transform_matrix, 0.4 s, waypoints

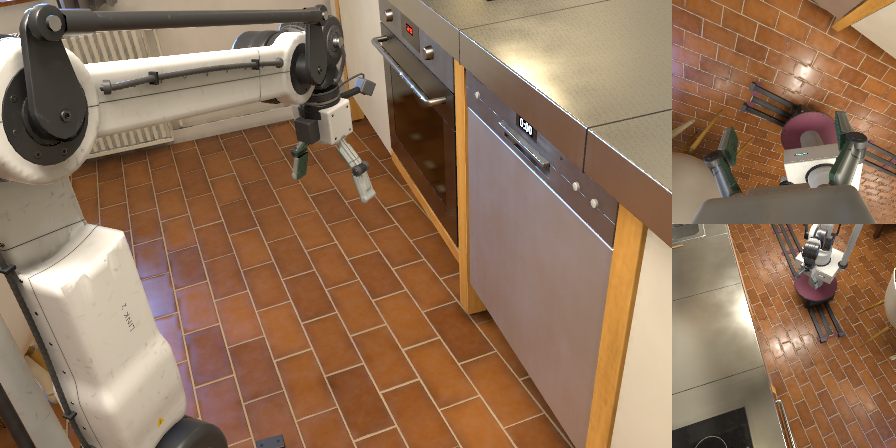R 519 127 862, 0 0 -100, 0 -100 0, 126. Base. Camera -145 -529 1418, 59 59 -56, 64 -76 -12
matrix: 1.000 0.000 0.000 0.519 0.000 -1.000 0.000 0.127 0.000 0.000 -1.000 0.862; gripper: 0.126
base: 0.000 0.000 0.000

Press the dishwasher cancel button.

matrix: 0.991 0.085 0.102 0.575 0.101 -0.982 -0.162 0.140 0.086 0.171 -0.982 0.850; gripper: 0.101
